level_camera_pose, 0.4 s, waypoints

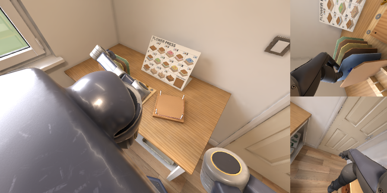R 466 453 -90, 0 100 0, 85 0 53, 96, tips 15 -12 123, 21 106 124, 4 106 125, -13 107 122, -28 104 102. L -264 510 739, -50 77 40, -62 0 -78, 0, tips 15 -40 124, 16 -52 126, 6 -44 67, -10 -40 60, -21 -40 55. Base. Head 58 50. Camera 1507, 0 77 64, 100 0 0
R616613228500600500585500553096t500500500i500500500m500500500r500500500l500500500 L434628435450577540438500422000t500500500i500500500m500500500r500500500l500500500 B500500500 E500500

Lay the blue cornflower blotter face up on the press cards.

R617613227500600500585500553096 L434602435450577540438500422000t501485494i503514494m500500497r500499497l500500498
